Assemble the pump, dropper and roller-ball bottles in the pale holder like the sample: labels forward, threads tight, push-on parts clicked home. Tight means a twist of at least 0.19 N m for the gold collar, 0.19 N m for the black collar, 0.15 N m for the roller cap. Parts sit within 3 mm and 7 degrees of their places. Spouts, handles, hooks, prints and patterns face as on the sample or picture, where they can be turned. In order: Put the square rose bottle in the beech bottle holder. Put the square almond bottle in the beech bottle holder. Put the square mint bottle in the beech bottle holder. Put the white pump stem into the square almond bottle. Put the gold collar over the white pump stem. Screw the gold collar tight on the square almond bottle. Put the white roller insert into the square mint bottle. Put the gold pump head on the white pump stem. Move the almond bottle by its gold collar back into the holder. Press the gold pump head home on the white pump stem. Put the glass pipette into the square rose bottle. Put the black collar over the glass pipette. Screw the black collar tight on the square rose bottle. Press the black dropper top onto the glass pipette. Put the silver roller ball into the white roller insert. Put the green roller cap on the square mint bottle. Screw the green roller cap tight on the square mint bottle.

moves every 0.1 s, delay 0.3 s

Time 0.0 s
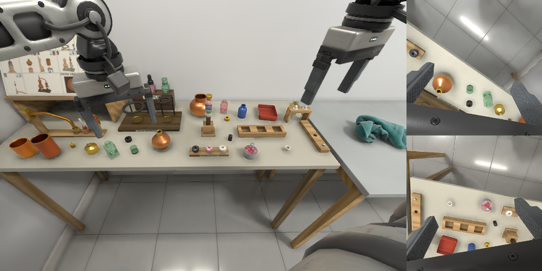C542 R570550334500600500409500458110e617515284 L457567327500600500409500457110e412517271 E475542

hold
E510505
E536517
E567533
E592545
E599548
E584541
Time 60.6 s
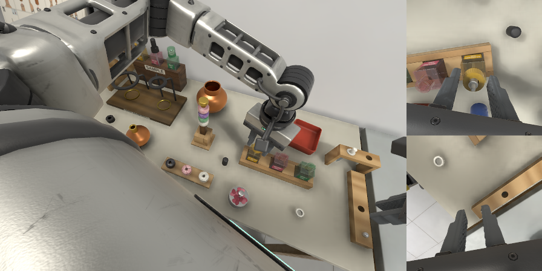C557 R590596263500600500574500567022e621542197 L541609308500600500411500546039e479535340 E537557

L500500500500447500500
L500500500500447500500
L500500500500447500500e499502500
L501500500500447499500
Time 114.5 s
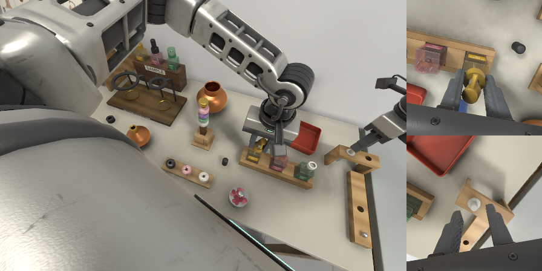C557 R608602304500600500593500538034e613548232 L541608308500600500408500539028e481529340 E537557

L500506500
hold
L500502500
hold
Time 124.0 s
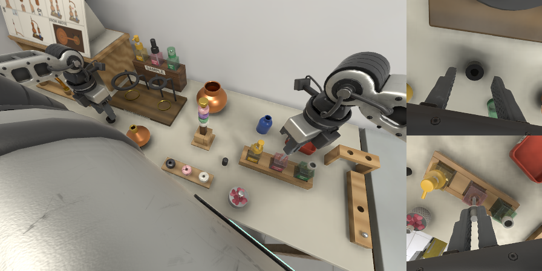C557 R558601301500600500593500538010e604549245 L415621349500600500588500453051e388544286 E537557

hold
R500501500
R500502500
R500504500
R500505500
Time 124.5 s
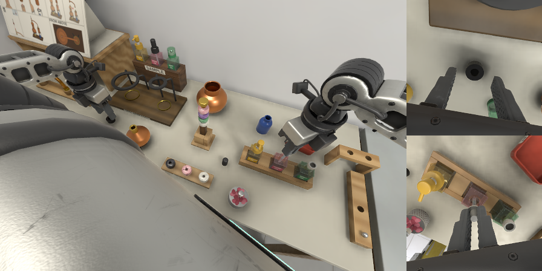C557 R558601300500600500593500538010e604549245 L415621349500600500588500453051e388544286 E537557

R500506500
R500506500
R500505500
R500505500
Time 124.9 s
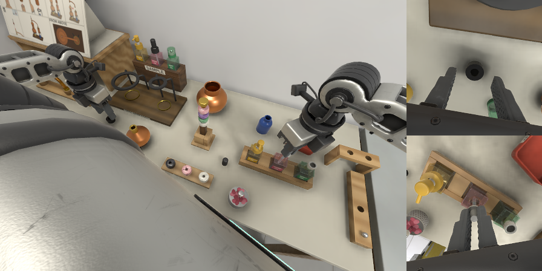C557 R558604300500600500593500538010e604550245 L415621349500600500588500453051e388544286 E537557

R500506500
R500506500
R500506500
R500505500
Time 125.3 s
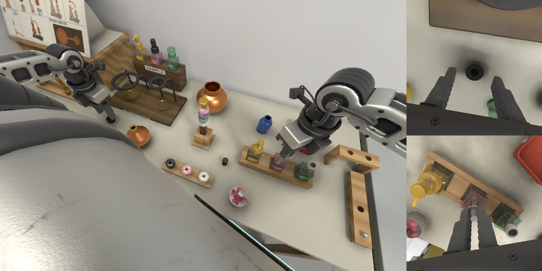C557 R558606300500600500593500538010e604551245 L415621349500600500588500453051e388544286 E537557

R500503500
hold
hold
R500501500500500500511 L500510500
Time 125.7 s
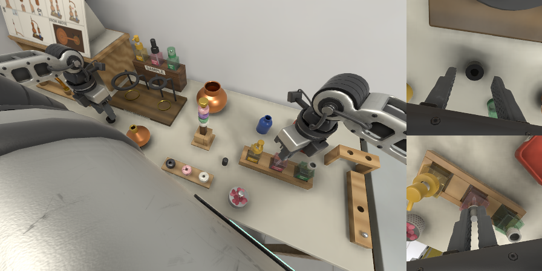C557 R558608300500600500593500538010e604552245 L415621349500600500588500453051e388544286 E537557

R500500500 L500519499
R499495501 L500518500
R500489500 L500512500500500500472e502503504
R500488500
R500490500 L500501500
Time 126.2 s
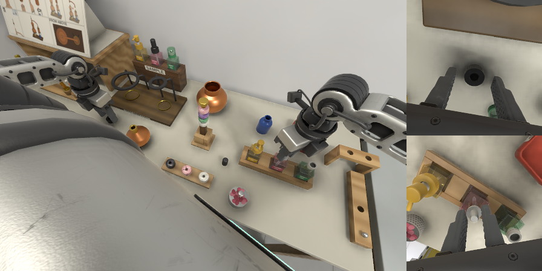C557 R558607300500600500593500538021e604552245 L415627349500600500588500453051e388544288 E537557

R500494500
hold
L500500500500500500495
hold
